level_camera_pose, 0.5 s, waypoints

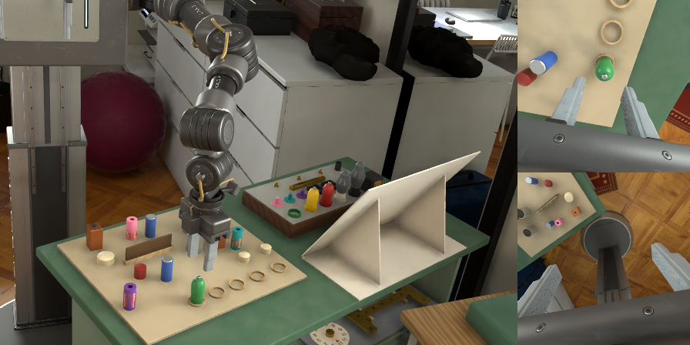R -386 417 1297, 0 100 0, -94 0 -34, 110. L -20 804 1157, 0 100 1, 64 1 -77, 45. Base. Camera 925, 6 46 89, 99 -12 0
R403604574500600500406500466110 L495701539500600501564501423045 B500500500

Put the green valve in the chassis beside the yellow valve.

R404604574 L495720539500600500564500423045
